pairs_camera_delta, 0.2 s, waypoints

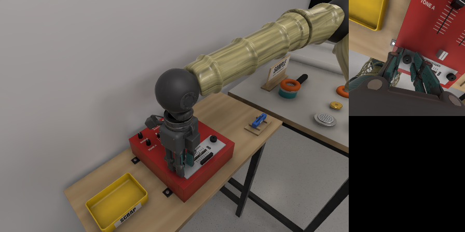R 17 124 569, 5 75 66, 64 -53 56, 30. Camera 564, -6 -75 -65

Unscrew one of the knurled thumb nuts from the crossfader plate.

position x=+1 y=+0 z=+0 rotation rx=+1.4 ry=+18.5 rz=+16.0
